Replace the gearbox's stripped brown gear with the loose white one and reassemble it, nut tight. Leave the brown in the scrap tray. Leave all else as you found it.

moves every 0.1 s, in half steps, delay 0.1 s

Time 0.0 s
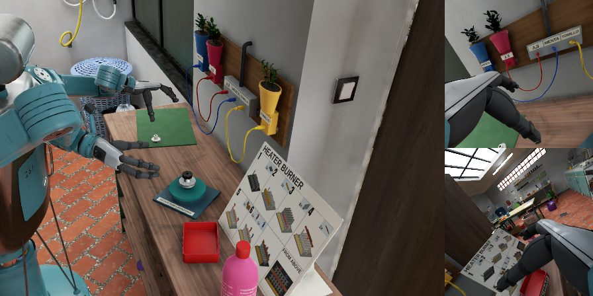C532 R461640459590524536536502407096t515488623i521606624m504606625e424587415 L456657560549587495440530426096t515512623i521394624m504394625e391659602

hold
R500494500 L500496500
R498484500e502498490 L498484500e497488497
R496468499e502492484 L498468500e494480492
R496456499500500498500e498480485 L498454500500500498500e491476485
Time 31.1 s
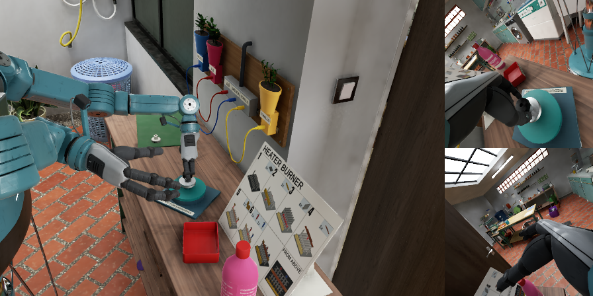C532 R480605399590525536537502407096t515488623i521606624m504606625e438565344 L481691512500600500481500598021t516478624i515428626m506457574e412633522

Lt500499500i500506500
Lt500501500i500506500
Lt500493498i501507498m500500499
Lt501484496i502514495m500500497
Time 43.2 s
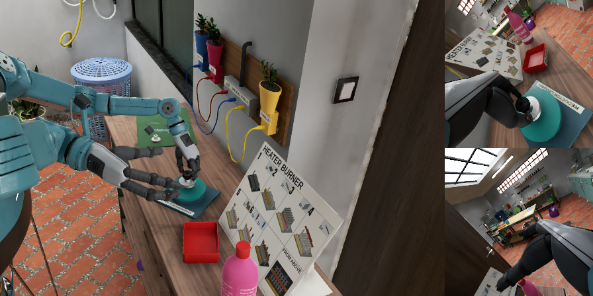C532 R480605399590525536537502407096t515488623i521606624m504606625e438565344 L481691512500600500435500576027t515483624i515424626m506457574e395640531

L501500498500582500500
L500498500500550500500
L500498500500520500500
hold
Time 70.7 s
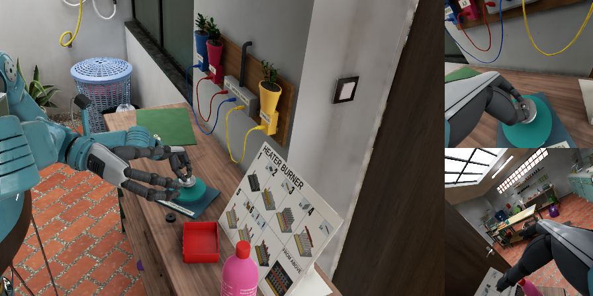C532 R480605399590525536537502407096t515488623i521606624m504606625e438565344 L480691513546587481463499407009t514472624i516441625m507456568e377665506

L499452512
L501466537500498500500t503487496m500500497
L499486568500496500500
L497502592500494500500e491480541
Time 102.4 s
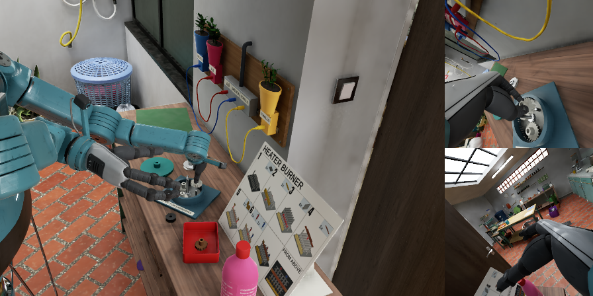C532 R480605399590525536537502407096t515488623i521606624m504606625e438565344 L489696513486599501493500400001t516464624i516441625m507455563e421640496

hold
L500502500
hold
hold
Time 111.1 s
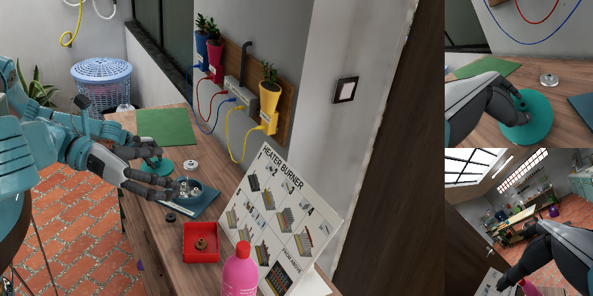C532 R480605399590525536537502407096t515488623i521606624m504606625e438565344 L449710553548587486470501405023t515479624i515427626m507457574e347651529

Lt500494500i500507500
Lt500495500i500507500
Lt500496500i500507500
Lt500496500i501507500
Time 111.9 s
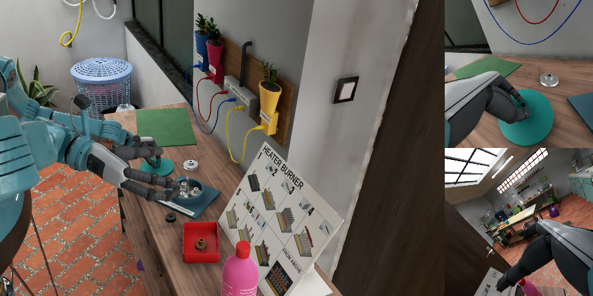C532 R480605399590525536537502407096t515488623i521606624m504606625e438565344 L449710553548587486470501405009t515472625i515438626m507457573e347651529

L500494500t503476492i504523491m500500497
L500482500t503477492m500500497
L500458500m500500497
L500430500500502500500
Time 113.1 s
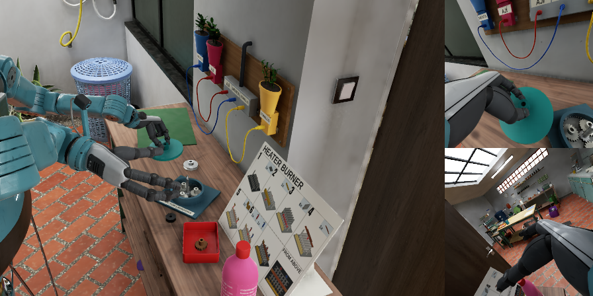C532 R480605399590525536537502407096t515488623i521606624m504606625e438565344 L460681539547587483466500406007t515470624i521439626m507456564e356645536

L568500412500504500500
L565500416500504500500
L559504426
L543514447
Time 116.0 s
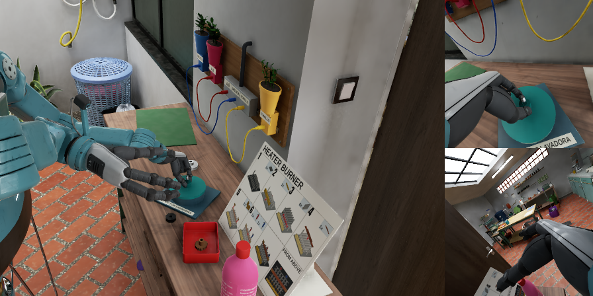C532 R480605399590525536537502407096t515488623i521606624m504606625e438565344 L479700514537590479463493407009t520471624i521439626m507455562e381658517

hold
hold
Lt501488497i498514495
Lt500501500i500501500
Li501499500
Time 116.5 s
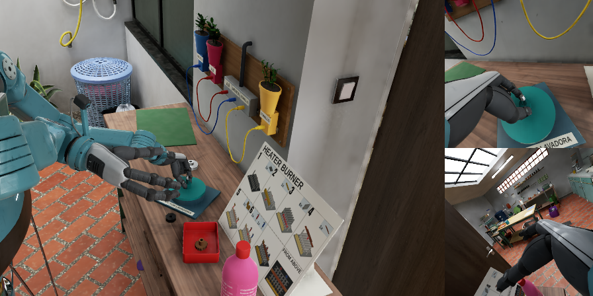C532 R480605399590525536537502407096t515488623i521606624m504606625e438565344 L479701513537590479463493407009t520471624i520439626m507455562e381659517

Lt501501500i501498500
Lt501501500i501498500
L500500500t500502500i500498500
Lt498507499i499490499m500501504
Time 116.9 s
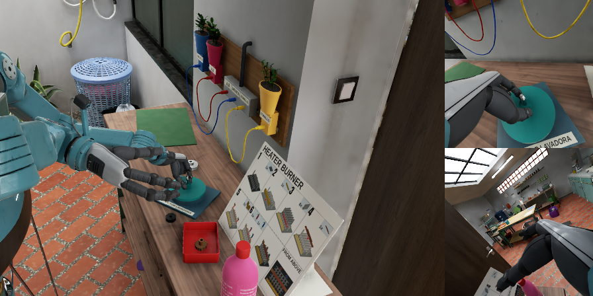C532 R480605399590525536537502407096t515488623i521606624m504606625e438565344 L479701513537591479463493407013t520474625i521436626m507455562e381659517

L500500500t497509500i497489499m500502507
Lt496505500i496492499m500502507
Lt497502500i496497500m500500506
L498494501m500500505e500494508
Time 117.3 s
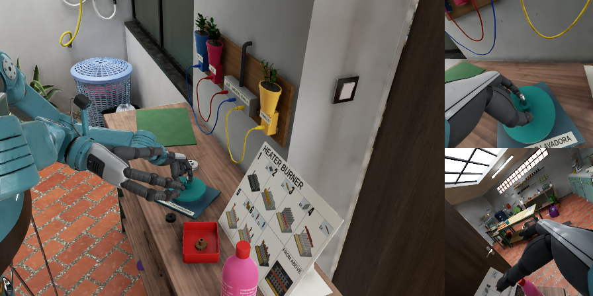C532 R480605399590525536537502407096t515488623i521606624m504606625e438565344 L479702513537591478463493407025t517481624i518425625m507457570e381659517

L493482504i498500500
L485462511
L476440514
L471432534500498500500
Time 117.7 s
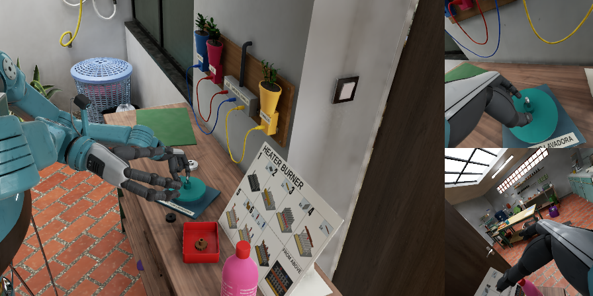C532 R480605399590525536537502407096t515488623i521606624m504606625e438565344 L477696515537590478463493407025t516481624i515425625m507457574e379657519

L472446561501496498500
L475470587502494494500e465470547
L482490601504492493500e464470542
L486504608504490493500e468474535
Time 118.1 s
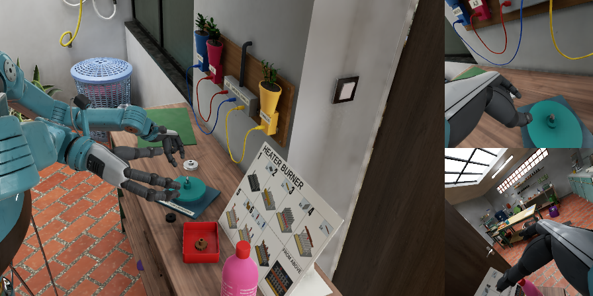C532 R480605399590525536537502407096t515488623i521606624m504606625e438565344 L472686529540590481466495406025t516481624i515425625m507457574e373652528

L488512609502488492500e473478526
L487522604502488492500e477482519
L488532600504490493500
L497546582503492495500
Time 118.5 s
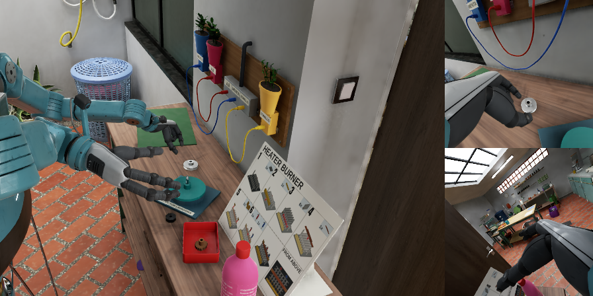C532 R480605399590525536537502407096t515488623i521606624m504606625e438565344 L469690551546588486473498404025t516481624i515425625m507457574e367647534

L511556553501494496500
L519552522
L517538505502498499500
L513522497
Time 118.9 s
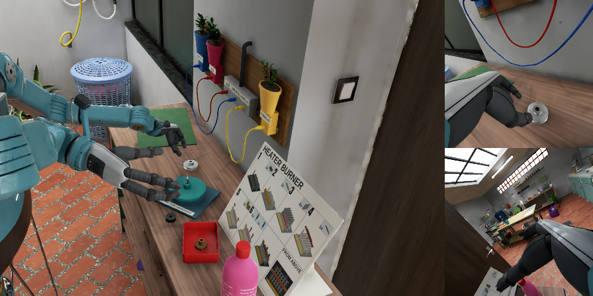C532 R480605399590525536537502407096t515488623i521606624m504606625e438565344 L472700561548587488476499403025t516481624i515425625m507457574e370649532

L507512498
L502506499
hold
hold
hold
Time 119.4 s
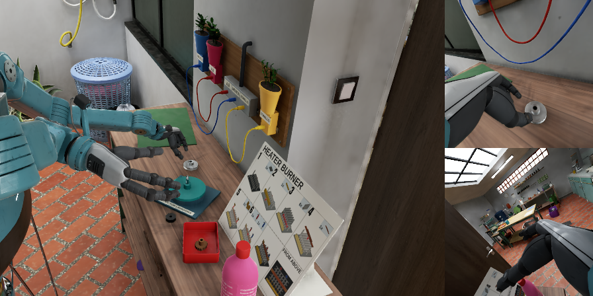C532 R480605399590525536537502407096t515488623i521606624m504606625e438565344 L473702561549587489477500403025t516481624i515425625m507457574e372651530

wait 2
L509508496
L520516495
L529526493
L531532492
L522528493
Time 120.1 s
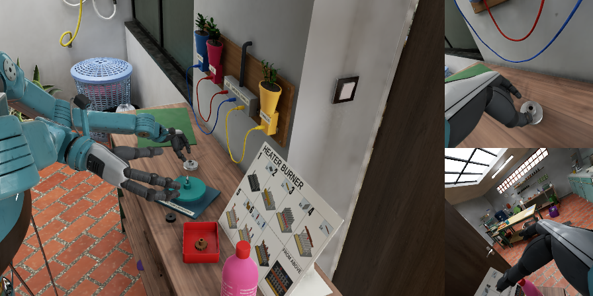C532 R480605399590525536537502407096t515488623i521606624m504606625e438565344 L476705560549587489477500403025t516481624i515425625m507457574e376652527

L511520497
L502512499
L502508501
hold
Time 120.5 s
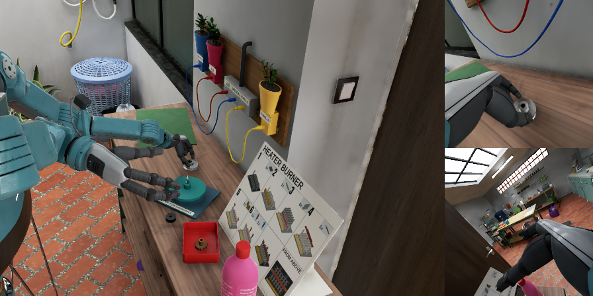C532 R480605399590525536537502407096t515488623i521606624m504606625e438565344 L480710559549587489477500403025t516481624i515425625m507457574e380653525

hold
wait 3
Lt499495500i500505500
hold
Li500505500
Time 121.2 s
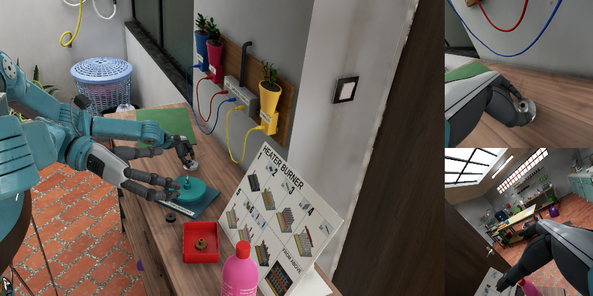C532 R480605399590525536537502407096t515488623i521606624m504606625e438565344 L480710559549587489477500403021t515479624i515428626m507457574e381653524

Lt500496500i500505500
Lt500496500i500505500
Lt500496500i500506500
Lt500496500i500506500
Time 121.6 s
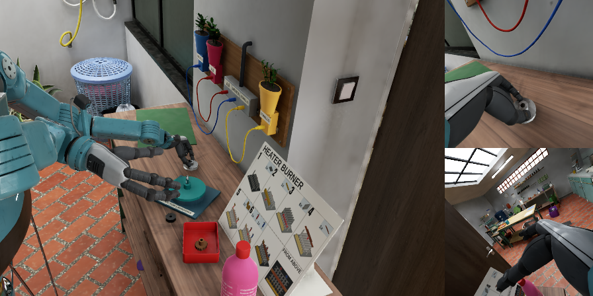C532 R480605399590525536537502407096t515488623i521606624m504606625e438565344 L480710559549587489477500403014t515474624i515434626m507457574e381653524

Lt500496500i500506500
Lt500496500i501506500
Lt500496499i501505498
Lt501490497i502510496m500500498
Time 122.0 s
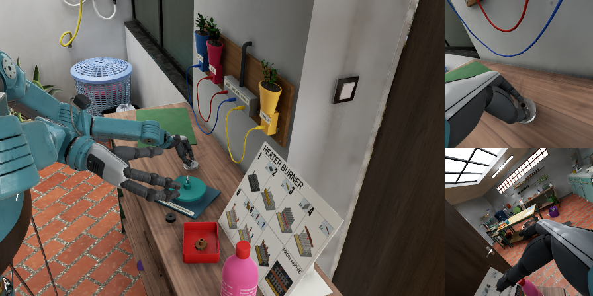C532 R480605399590525536537502407096t515488623i521606624m504606625e438565344 L480710559549587489477500403009t515472625i515438626m507457574e381653524

Lt501483495i502516494m500500497
L500494500t501483495m500500497
L501482498i503517494m500500497
L499460496500502500500t502483495m500500497
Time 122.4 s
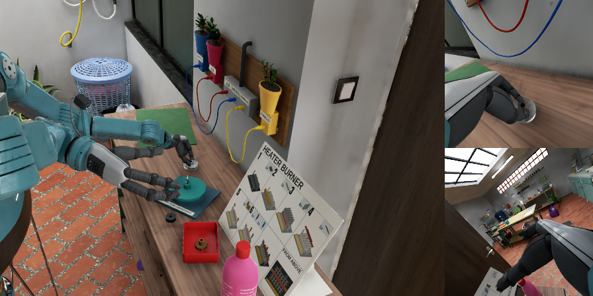C532 R480605399590525536537502407096t515488623i521606624m504606625e438565344 L480710559549587489477500403007t515470624i515440625m507457571e381653524

L498434491500504500500i503516494m500500497e482482528
L500414484500506500500t503483495m500500497e481476534
L501404473500506500500e486476531
L502412453500508500500m500500497e491484520
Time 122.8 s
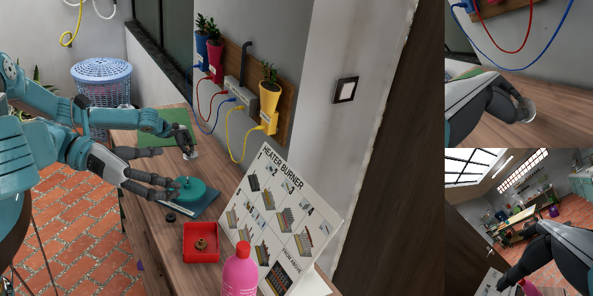C532 R480605399590525536537502407096t515488623i521606624m504606625e438565344 L480695556548587487474501403007t515470624i516440625m507456567e377650529

L502434428500508500500e495496505
L502460407498508501500e501508490
L502480397498508499500m500499498e506518479
L503492393500508500500e510524471
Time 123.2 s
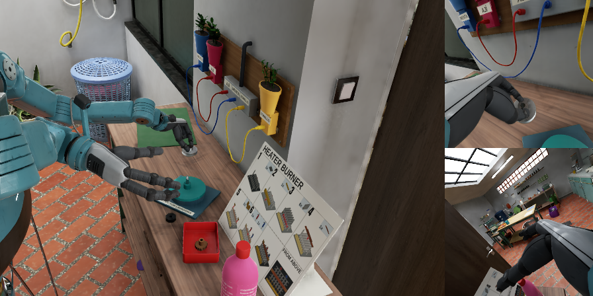C532 R480605399590525536537502407096t515488623i521606624m504606625e438565344 L480683540548587484469500405007t515470624i516440625m507456565e376649531

L501496393500508500500
L503496402500508500500
L503502418
L503510443500504500500
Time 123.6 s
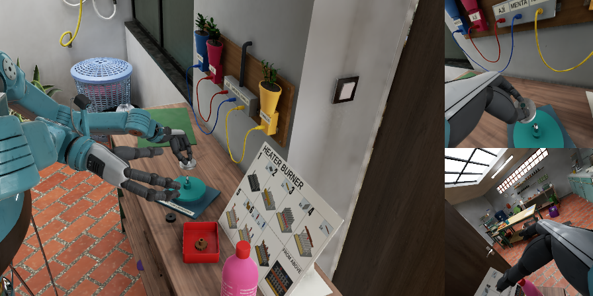C532 R480605399590525536537502407096t515488623i521606624m504606625e438565344 L480682519547587482464501407008t515470624i516440625m507455563e378655524

L501516471
L499516489
L499512498
L500506500
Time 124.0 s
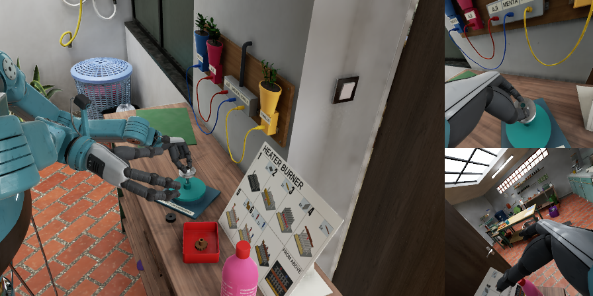C532 R480605399590525536537502407096t515488623i521606624m504606625e438565344 L480685513547587482463501407008t515470624i516440625m507455563e379657520

Lt504483495
L500500500
hold
hold
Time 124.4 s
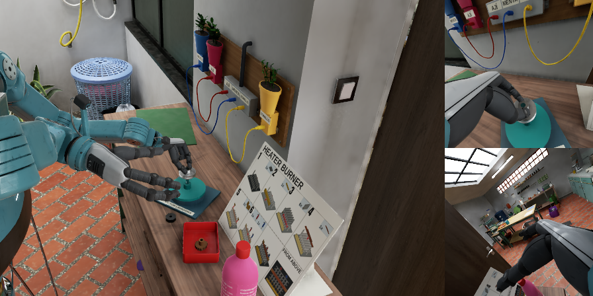C532 R480605399590525536537502407096t515488623i521606624m504606625e438565344 L480686513547587482463501407008t516471624i516440625m507455563e379657519

hold
L502506501
L502512499
L502516499
L500518500
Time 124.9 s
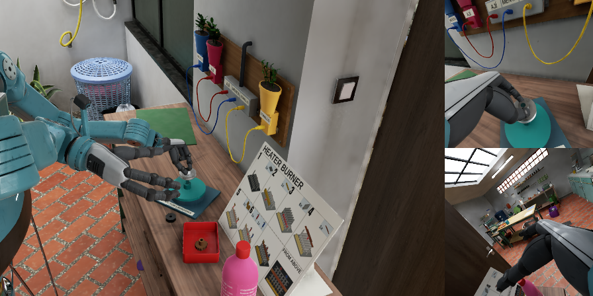C532 R480605399590525536537502407096t515488623i521606624m504606625e438565344 L481687513547587482463501407008t516471624i516440625m507455563e379658519

L500520500e498500501
L500522500
L500522500
L500520500
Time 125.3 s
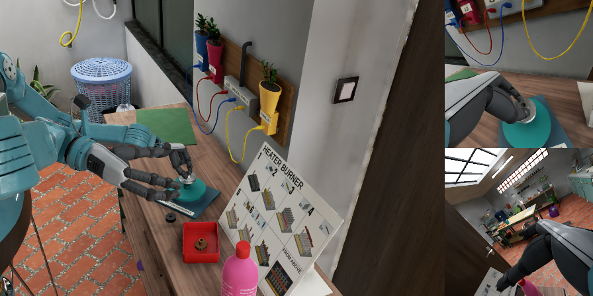C532 R480605399590525536537502407096t515488623i521606624m504606625e438565344 L481691513547587482463501407008t516471624i516440625m507455563e379658519

L500518500
L500516500
hold
hold
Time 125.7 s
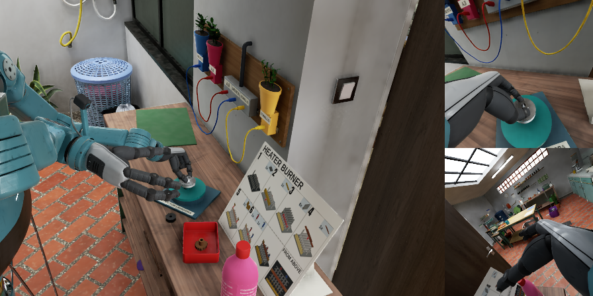C532 R480605399590525536537502407096t515488623i521606624m504606625e438565344 L481695513547587482463500407008t516471624i516440625m507455563e378659518

hold
L501502498t502487496i501512496
Lt500496499i500504499
Lt500501500i500499500
Lt500502500
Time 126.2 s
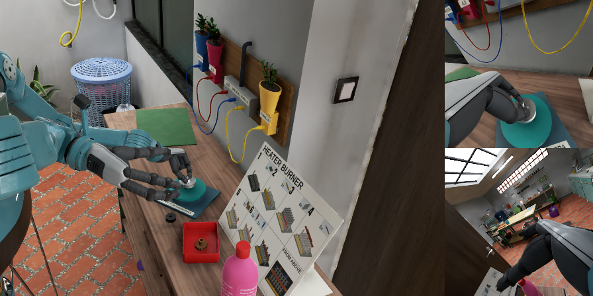C532 R480605399590525536537502407096t515488623i521606624m504606625e438565344 L481695513547586482463501407008t516471624i515439625m507455563e378659518

Lt500502500i500499500
Lt500503500i500498500
Lt500506500i500493500m500500502
Lt499513500i500486499m500501505
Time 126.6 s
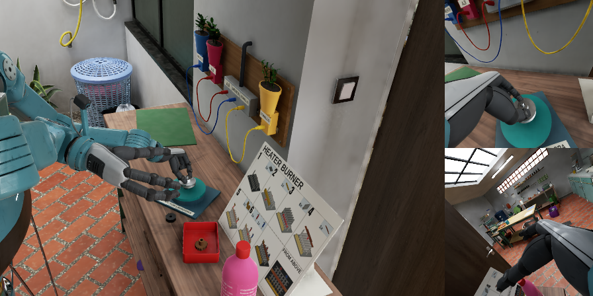C532 R480605399590525536537502407096t515488623i521606624m504606625e438565344 L481695513547586482463501407011t516473624i516437625m507455563e378659518

Lt499514500i500484499m500500506
Lt499512500i500487499m499500506
Lt499502500i499497500m499500506
Lt500496500i500503501
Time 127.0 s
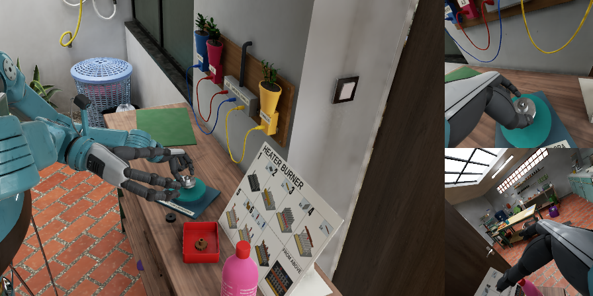C532 R480605399590525536537502407096t515488623i521606624m504606625e438565344 L481695513547587482463500407033t515487624i516421624m507456569e378659517

Li500504501
Lm500500501
hold
Li500501500
L499498502
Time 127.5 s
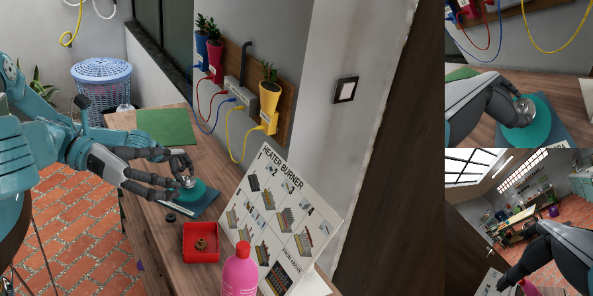C532 R480605399590525536537502407096t515488623i521606624m504606625e438565344 L481695513547587482463501407028t515483624i515423625m506456574e378659517

L495490503
L488478505
L477460502501502502500
L469450494502504507500
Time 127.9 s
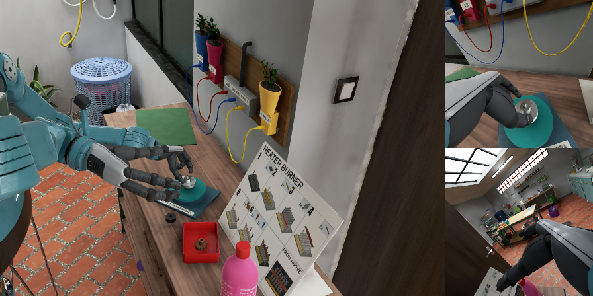C532 R480605399590525536537502407096t515488623i521606624m504606625e438565344 L479692513546587482462501407028t515483624i515424625m506456574e377659519

L473464470508508517500
L483486446512512524500e535496493
L489500431515516529500
L490506429517516531500
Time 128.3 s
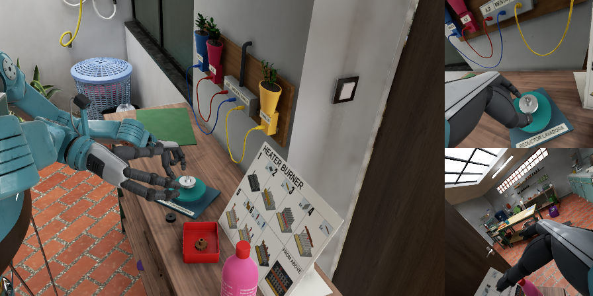C532 R480605399590525536537502407096t515488623i521606624m504606625e438565344 L474686506534593485456502410028t515483624i515424625m506456574e379657520

L489510431517516531500
L489514431517516529500
L491522438515516529500
L493532447514514526500
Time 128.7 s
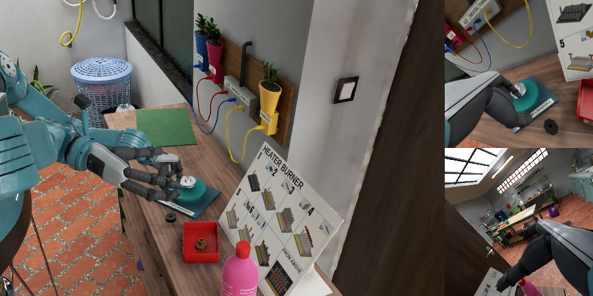C532 R480605399590525536537502407096t515488623i521606624m504606625e438565344 L470689492512599494446502416028t515483624i515424625m506456574e389658513

L496546462509510519500
L496556476e505506483
L496548491501502502500
L498532499
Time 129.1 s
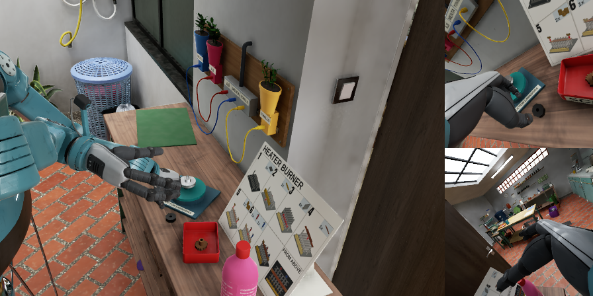C532 R480605399590525536537502407096t515488623i521606624m504606625e438565344 L469699485500600500441500419028t515483624i515424625m506456574e394659506

L500518500
L500510500
hold
hold
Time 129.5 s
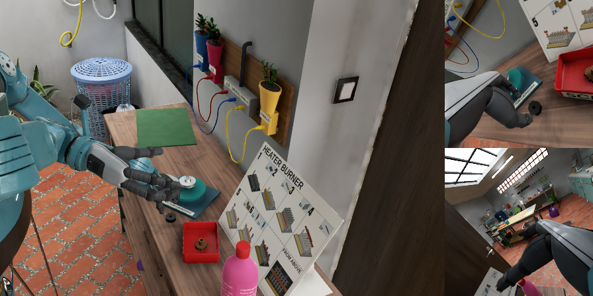C532 R480605399590525536537502407096t515488623i521606624m504606625e438565344 L469702485500600500440500420028t515483624i515424625m506456574e393660506

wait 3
L502512499
L505524495
L508536494
L508540494
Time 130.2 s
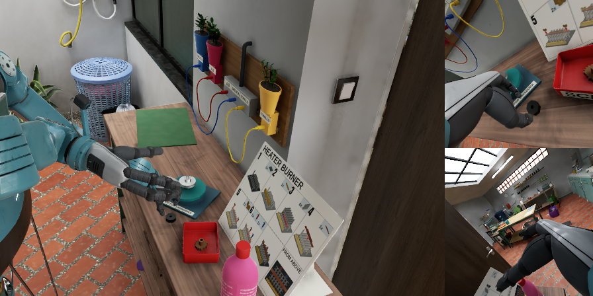C532 R480605399590525536537502407096t515488623i521606624m504606625e438565344 L469705485500600500441500420028t515483624i515424625m506456574e393660505

L505536495
L502524499500498500500
L500514500
L500506500
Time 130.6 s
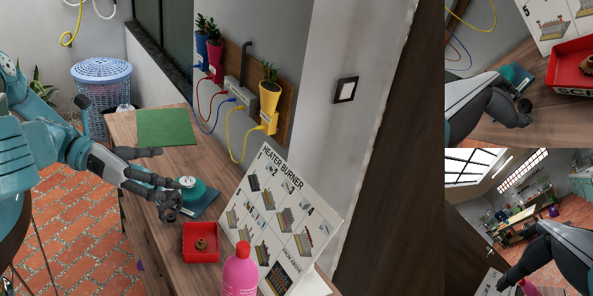C532 R480605399590525536537502407096t515488623i521606624m504606625e438565344 L470712484500600500441500419028t515483624i515424625m506456574e393661502

L500504500
hold
hold
hold
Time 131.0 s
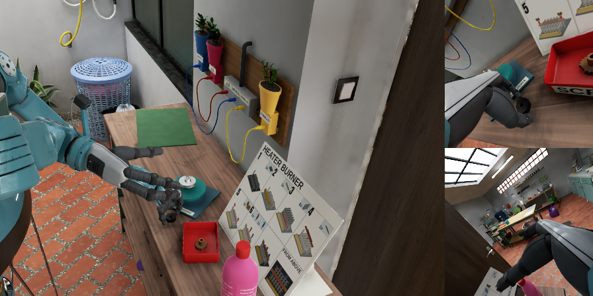C532 R480605399590525536537502407096t515488623i521606624m504606625e438565344 L470713484500600500441500419028t515483624i515424625m506456574e393661502

hold
Lt500496500i500505500
hold
Lt500496500i500505500
Lt500496500i500505500
Li500505500
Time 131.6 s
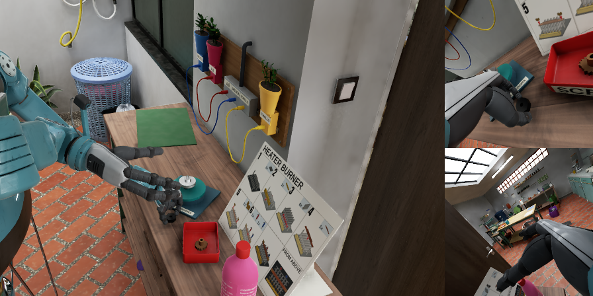C532 R480605399590525536537502407096t515488623i521606624m504606625e438565344 L470713484500600500441500419021t516479624i516429625m506456574e393661502

Lt499496500i499505500
Lt499496500i499505500
Lt500497500i500504499
Lt501490498i502511497m500500498
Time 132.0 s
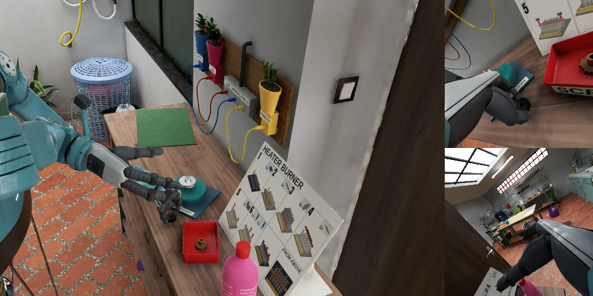C532 R480605399590525536537502407096t515488623i521606624m504606625e438565344 L470713484500600500441500419017t515476625i515433626m506456574e393661502

L500500500t502483495i503517494m500500497
L500494500t502481494i503518494m500500497
L500482500t502480494i503519494m500500497
L501464502500494500500m500500497
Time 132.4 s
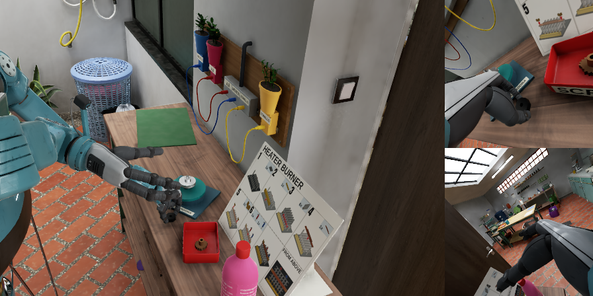C532 R480605399590525536537502407096t515488623i521606624m504606625e438565344 L470712484500600500441500419015t515475624i516434625m506456571e393661502

L501448504500484500500t502480495m500500497
L502438507500472500500m500500497
L504430509500466500500e533488486
L505430514500464500500m500500497e538484487
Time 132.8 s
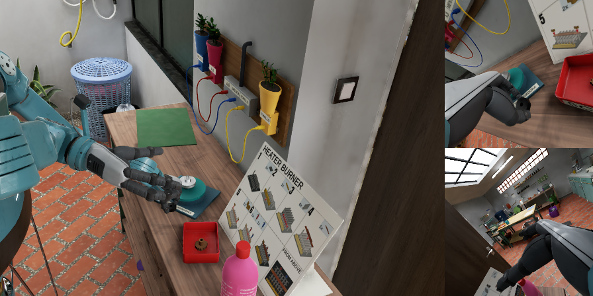C532 R480605399590525536537502407096t515488623i521606624m504606625e438565344 L471701485500600500453500412015t515475624i516434625m506456567e395661501

L509436519500464500500e535486478
L513446528500462500500m500500497e523502442
L517458539500462500500e515510419
L516474550501464502500e520502433
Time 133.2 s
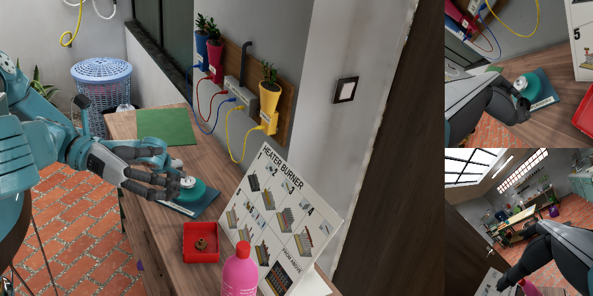C532 R480605399590525536537502407096t515488623i521606624m504606625e438565344 L473688490501600499478500402015t515475624i516434625m506456564e402659495

L519484561501464502500e529486468
L524490568502464501500
L525494571502464499500
L523498564502466499500
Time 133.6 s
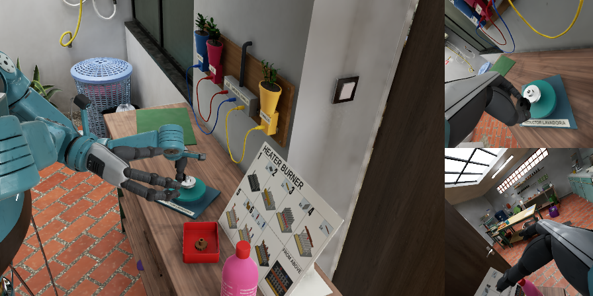C532 R480605399590525536537502407096t515488623i521606624m504606625e438565344 L477685503500600500505500400015t515475624i516434625m506456563e407657486

L517502552500472500500
L512508534500480500500
L508516519
L505518505
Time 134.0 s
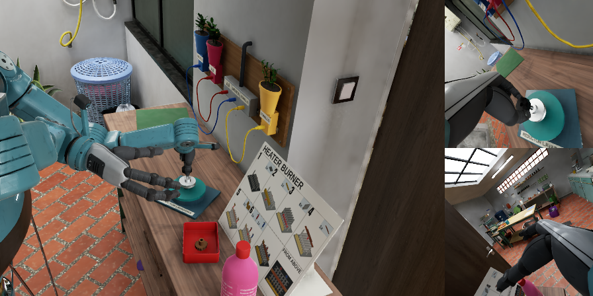C532 R480605399590525536537502407096t515488623i521606624m504606625e438565344 L481686512500600500523500403015t515475624i516434625m506456563e414651488

L502512501
hold
hold
Lt503480495m500499500
hold
